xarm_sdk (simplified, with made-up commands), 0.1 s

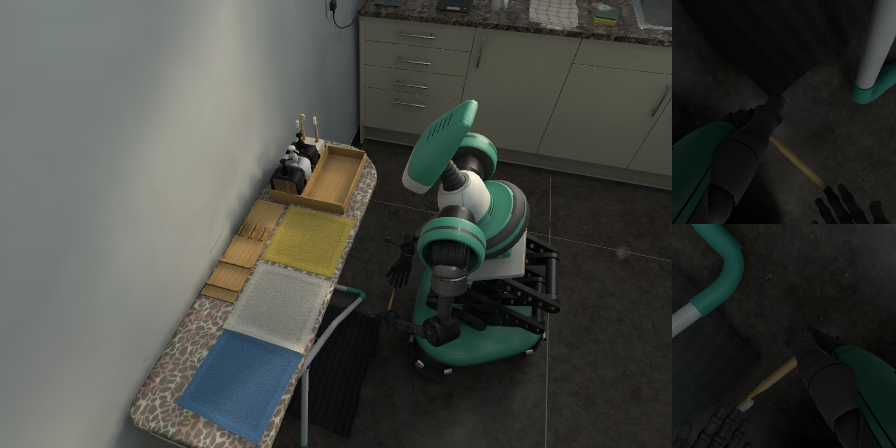R 340 -55 194, -2 97 -25, 16 -25 -96, 30, tips 56 104 74, 27 144 97, 4 154 102, -18 145 97, -40 123 85. L 342 52 195, 5 -97 -25, -14 -25 96, 28, tips 55 -104 75, 27 -140 101, 4 -154 102, -17 -142 101, -40 -123 85. Base. Camera 198 1028 1903, 23 -60 -76, -95 -31 -5
right.set_servo_cartesian([340.2, -54.7, 194.0, -104.8, -8.5, 3.2])
right.set_gripper_position(265)
right.move_thumb(55.5, 103.8, 74.1)
right.move_index(27.1, 143.6, 97.2)
right.move_middle(4.3, 153.8, 101.7)
right.move_ring(-17.8, 144.7, 97.4)
right.move_little(-40.1, 122.9, 85.0)
left.set_servo_cartesian([341.6, 51.9, 194.7, 104.6, -8.4, 0.7])
left.set_gripper_position(251)
left.move_thumb(55.5, -103.7, 74.8)
left.move_index(26.6, -140.5, 100.8)
left.move_middle(4.5, -153.7, 101.8)
left.move_ring(-17.2, -142.1, 101.2)
left.move_little(-39.8, -122.7, 85.4)
base.move(0.0, 0.0, 0.0)

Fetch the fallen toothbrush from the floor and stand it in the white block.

right.set_servo_cartesian([340.2, -54.3, 194.4, -104.5, -8.6, 3.2])
right.set_gripper_position(253)
right.move_thumb(55.4, 103.7, 74.2)
right.move_index(26.8, 143.3, 97.7)
right.move_middle(4.3, 150.7, 103.7)
right.move_little(-40.0, 122.6, 85.3)
left.set_servo_cartesian([341.6, 51.0, 195.3, 104.4, -8.4, 0.7])
left.set_gripper_position(238)
left.move_thumb(55.2, -103.3, 75.3)
left.move_index(27.1, -142.9, 97.2)
left.move_middle(4.7, -151.4, 103.7)
left.move_ring(-17.6, -145.1, 97.1)
left.move_little(-39.9, -122.7, 85.3)
base.move(-4.0, 35.5, 0.0)
